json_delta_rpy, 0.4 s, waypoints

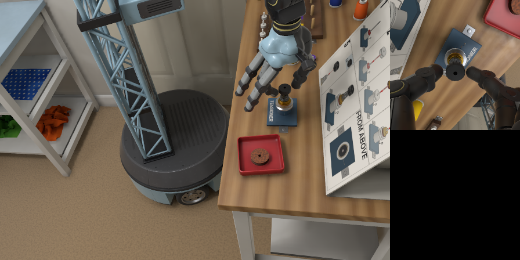R 340 -565 105, 0 0 -100, -100 -8 0, 37, tips 0 -32 176, 30 111 167, 0 29 178, -30 112 167. Camera 74 -1185 767, 1 65 -76, 96 -22 -17

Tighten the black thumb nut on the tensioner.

{"arm": {"position": {"x": -0.5, "y": 0.0, "z": 2.2}, "rotation": {"roll": 0.1, "pitch": -0.3, "yaw": 48.0}, "thumb": {"thumb_x": 0.0, "thumb_y": -0.3, "thumb_z": -0.1}, "index": {"index_x": 0.0, "index_y": 12.3, "index_z": -9.5}, "middle": {"middle_x": 0.0, "middle_y": 0.0, "middle_z": -0.1}, "ring": {"ring_x": 0.0, "ring_y": 12.0, "ring_z": -9.0}}}
